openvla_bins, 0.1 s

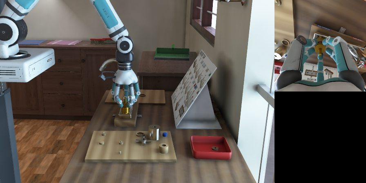R -51 48 1381, 0 95 30, 63 -23 74, 35, tips 0 -26 146, 23 -8 146, 15 21 146, -14 21 146, -24 -8 146. Base. Camera 1352, 0 -95 -30

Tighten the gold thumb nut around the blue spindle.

128 128 128 128 90 116 59 128 128 128 128 128 128 128 128 129 127 129 128 127 128 128 128 128 128
